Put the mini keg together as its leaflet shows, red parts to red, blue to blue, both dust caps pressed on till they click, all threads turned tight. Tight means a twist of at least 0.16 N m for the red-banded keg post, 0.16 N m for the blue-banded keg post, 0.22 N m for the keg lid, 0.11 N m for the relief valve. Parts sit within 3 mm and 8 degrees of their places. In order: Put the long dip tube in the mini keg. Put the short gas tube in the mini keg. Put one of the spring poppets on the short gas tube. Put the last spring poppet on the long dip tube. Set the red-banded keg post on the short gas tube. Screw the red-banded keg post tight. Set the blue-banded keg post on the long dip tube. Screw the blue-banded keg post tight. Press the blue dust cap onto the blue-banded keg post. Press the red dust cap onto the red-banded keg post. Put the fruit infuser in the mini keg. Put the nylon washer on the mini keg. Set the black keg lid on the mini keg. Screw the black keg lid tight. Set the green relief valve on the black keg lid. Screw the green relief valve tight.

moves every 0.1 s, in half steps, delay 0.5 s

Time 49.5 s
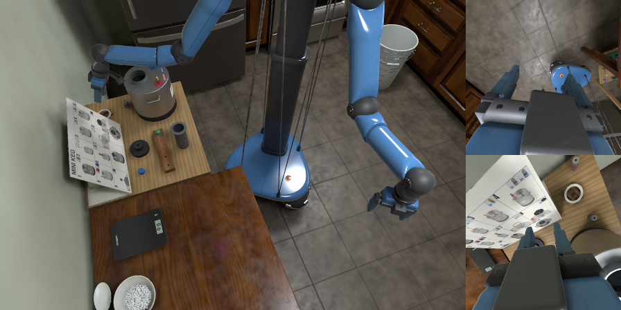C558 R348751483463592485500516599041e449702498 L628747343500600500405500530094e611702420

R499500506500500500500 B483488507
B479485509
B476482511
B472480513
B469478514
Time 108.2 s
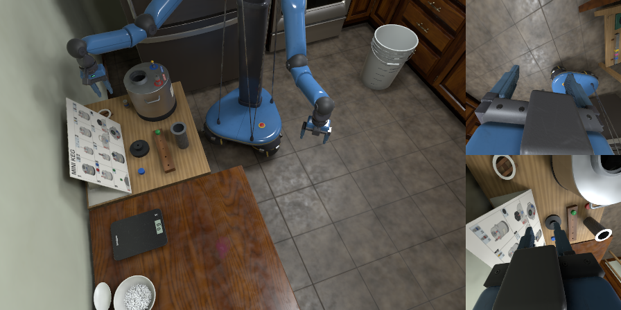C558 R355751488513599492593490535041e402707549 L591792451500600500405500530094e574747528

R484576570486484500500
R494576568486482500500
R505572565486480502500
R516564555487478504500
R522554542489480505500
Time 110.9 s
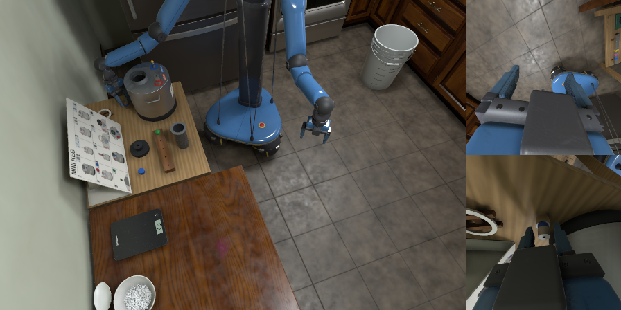C558 R353806523527593473570500571041e405736578 L591792451500600500405500530094e574747528

hold
R500494500
R497476495
R494454489
R482436467
R476428444
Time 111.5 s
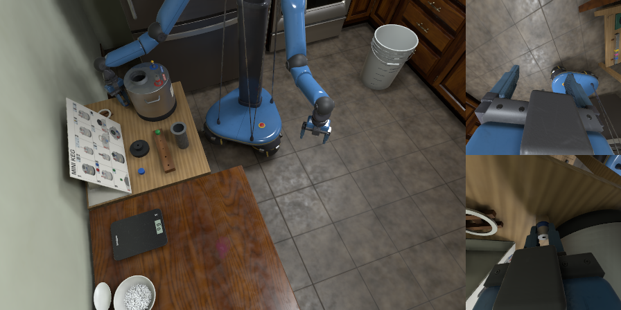C558 R353806523527593473570500571022e405736578 L591792451500600500405500530094e574747528

R484422427
R502420417498500502500
R524424417497502504500
R544428421497502506500
R561434426497500506500
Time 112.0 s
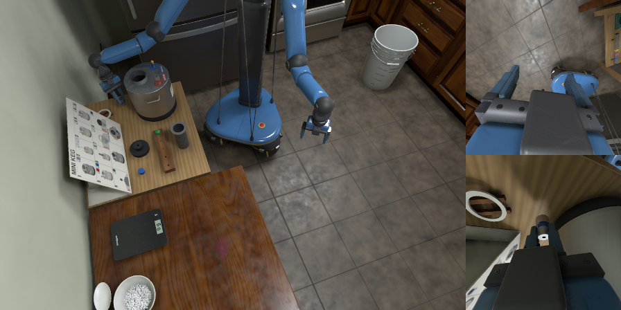C558 R349793516527593473570500571022e401730573 L591792452500600500405500530094e574747528

R572440432497500506500
R580448435497502506500
R586450438497502506500
R589452442497500506500
R591454444499500508500
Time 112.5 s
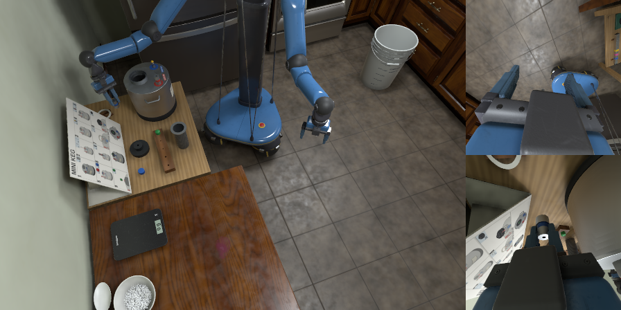C558 R358773493523593471571504570022e405726562 L591792451500600500405500530094e574747528

R591456446499502508500
R593456447497502506500
R594456449497500506500
R594456449497500508500
R594456449495502507500
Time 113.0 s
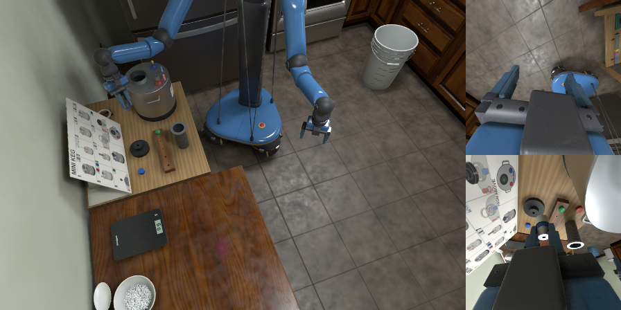C558 R382759477516594469571511570022e418730555 L591792451500600500405500530094e574747528

R596456451495502507500
R596456453497502508500
R596456453497502508500
R596456453495500507500
R593458455493500507500
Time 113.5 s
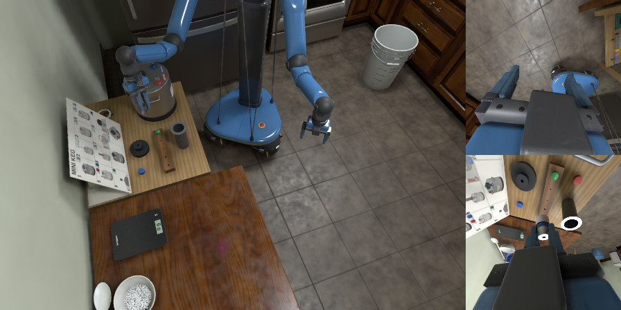C558 R408747462509594466571518568022e432730546 L591792451500600500405500530094e574747528

R585464460495502507500
R574474466495502507500
R556488474
R539500481498500502500
R520502491498500502500
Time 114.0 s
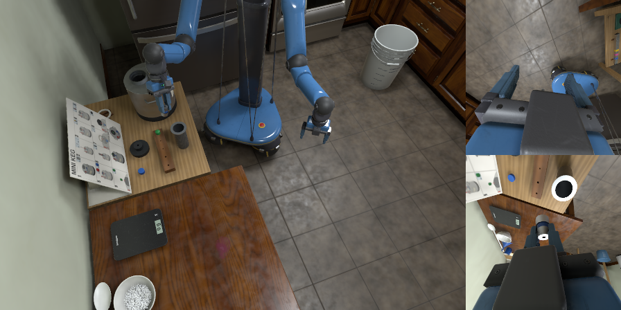C558 R434735449501593462570526566022e446725537 L591792451500600500405500530094e574747528

hold
hold
hold
hold
hold
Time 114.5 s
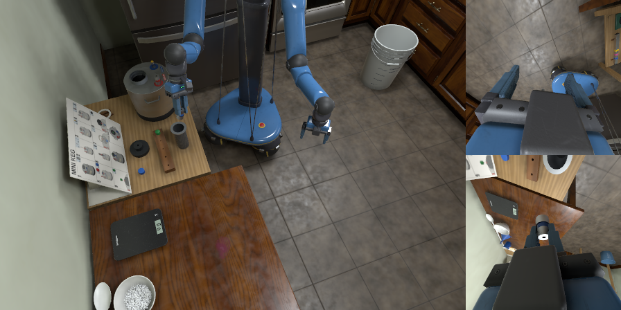C558 R448732443497591460570531565022e455722534 L591792451500600500405500530094e574747528

B499500497
B494502488
B488505475
B481507462
B476509450
B471511441
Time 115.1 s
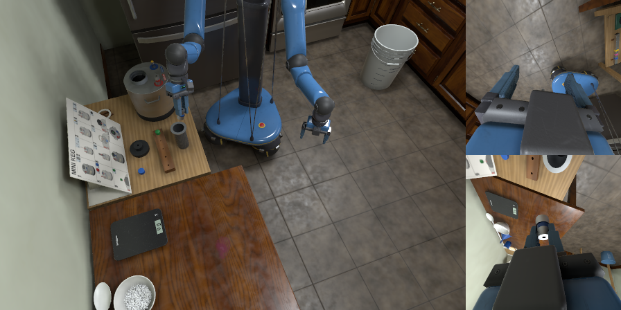C558 R448733443497591459570531564022e454722534 L590792451500600500405500530094e573747528

B468512434
B467513429
B466514426
B465515426
R502498500 B466514429
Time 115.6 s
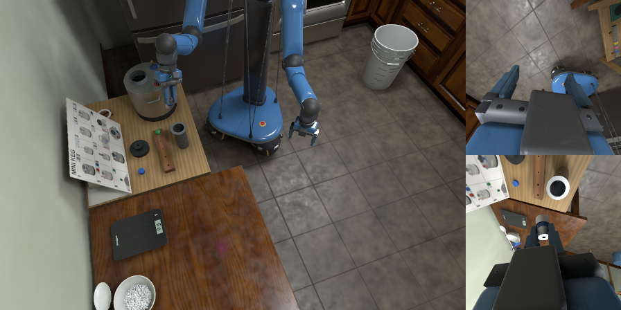C558 R429733465491591460579531552022e451722554 L572792451500600500411500545094e567747529

B469512435
B473510443
B477509451
B483507462
B489504475
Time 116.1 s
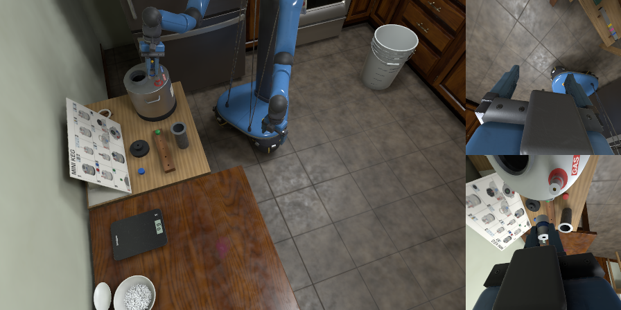C558 R406733510480591464591531528022e451722590 L539792457500600500426500568094e556747534

B495502489
hold
hold
hold
hold
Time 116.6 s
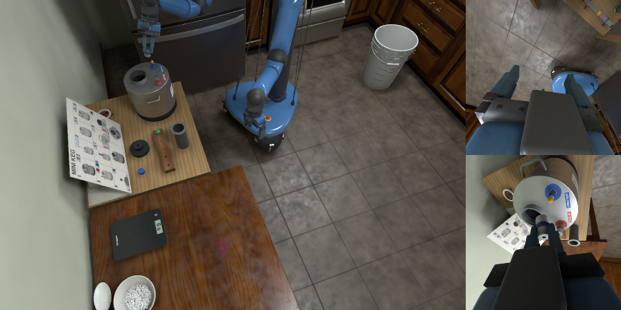C558 R399732540474591468594531513022e456722610 L521792465500600500439500579094e551747538

hold
R504502503498498486500
R504510503494496471500
R501518506493494463500
R501522508494494461500
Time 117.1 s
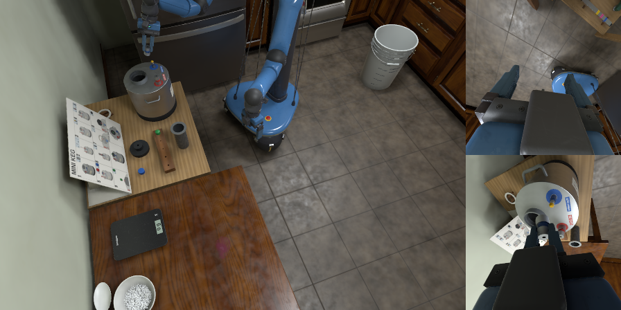C558 R398733540474591468594531513022e456722611 L520792465500600500439500579094e550747538

R501524506494496471500
R501524504496498485500
R502516502
hold
hold
